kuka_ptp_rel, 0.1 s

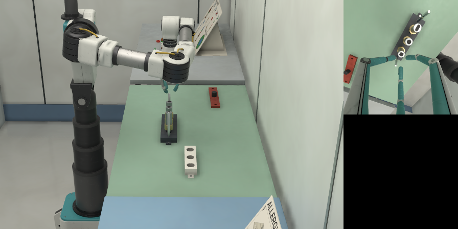R joints 83 20 -81 109 -95 98 89, 374 37 176, -2 1 -100, -100 2 2, 35, tips 0 -24 199, 20 12 199, -21 12 199. Torso joints 399. Base. Camera 380 -2119 1109, 0 90 -44, 100 0 0

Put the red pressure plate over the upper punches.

PTP_REL {A1 -0.03, A2 -0.28, A3 -0.07, A4 -0.30, A5 -0.02, A6 -0.01, A7 0.03}
GRIP(35.1)
SET_base({forward -0.2, left 23.1, turn_left 0.01})
